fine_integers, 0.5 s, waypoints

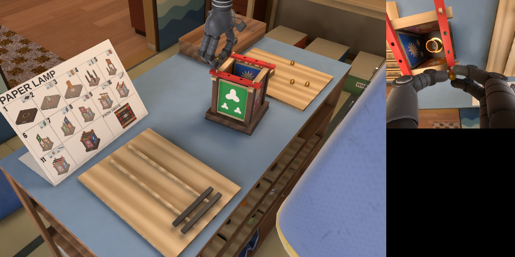R 733 -207 241, 0 0 -100, -18 98 0, 5, tips 0 -15 158, 15 13 159, -15 11 159. Base. Camera 29 404 797, 60 -43 -68, -58 -81 0
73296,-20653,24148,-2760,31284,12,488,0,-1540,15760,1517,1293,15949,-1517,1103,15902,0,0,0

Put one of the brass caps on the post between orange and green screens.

73220,-20536,22802,-2807,31288,109,0,0,-1251,15584,1517,941,15801,-1517,963,15828,11,6,13
